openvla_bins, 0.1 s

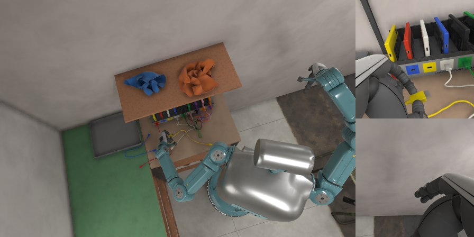R 599 -176 1066, 9 33 94, 38 -88 27, 96, tips 15 -12 123, 21 106 124, 4 106 125. L -51 121 1615, 49 1 87, 57 76 -32, 4, tips 18 -33 107, 19 -59 108, 7 -45 63. Base. Camera 1653, -9 -33 -94

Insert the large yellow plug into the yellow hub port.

128 128 128 128 128 128 255 128 128 128 128 128 128 128 128 128 129 124 136 126 121 106 0 128 128 128 128 128 128 128 128 128 128 128 128
